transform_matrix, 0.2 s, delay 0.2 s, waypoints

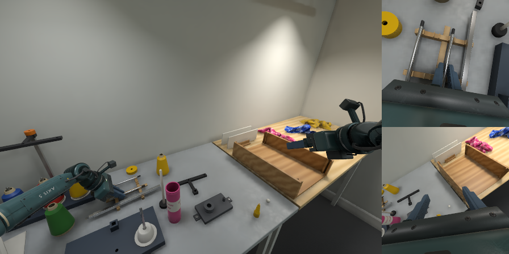R 485 -401 317, 79 0 -61, -1 -100 0, 80. L 614 256 22, 26 -48 -84, -89 -46 -1, 12. Base. Head -5 24. Camera 121 -8 559, 91 -8 -41, -9 -100 0
right matrix: 0.608 -0.006 0.794 0.485 -0.007 -1.000 -0.002 -0.401 0.794 -0.004 -0.608 0.317; gripper: 0.080
left matrix: 0.381 -0.887 0.260 0.614 -0.748 -0.461 -0.478 0.256 0.544 -0.012 -0.839 0.022; gripper: 0.012
base: 0.000 0.000 0.000
head: -0.090 0.424

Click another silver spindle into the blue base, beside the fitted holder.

right matrix: 0.605 0.003 0.796 0.485 -0.002 -1.000 0.005 -0.401 0.796 -0.004 -0.605 0.316
left matrix: 0.392 -0.883 0.256 0.614 -0.740 -0.468 -0.483 0.255 0.547 0.000 -0.837 0.026; gripper: 0.000
